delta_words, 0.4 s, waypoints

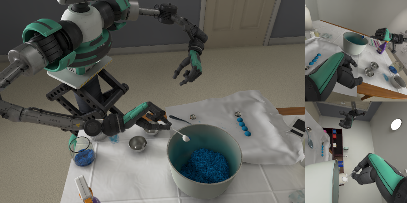R 20 538 505, 89 38 -25, 42 -49 76, 0, tips 16 40 124, 17 50 125, 6 45 63, -10 43 56, -22 42 51. L 82 578 794, -71 61 -36, -46 -2 89, 22, tips 15 -21 124, 15 -73 126, 7 -43 74, -10 -40 66, -22 -39 60. Camera 763, -3 66 75, 100 5 0

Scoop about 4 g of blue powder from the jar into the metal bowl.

R right 9 down 23 away 4 tipnear 35 ccw 11 tipleft 12t503516494i503483493m500500500r500499500l500500500 L right 0 open 1t500501500i500500500m500500499r500500500l500500500
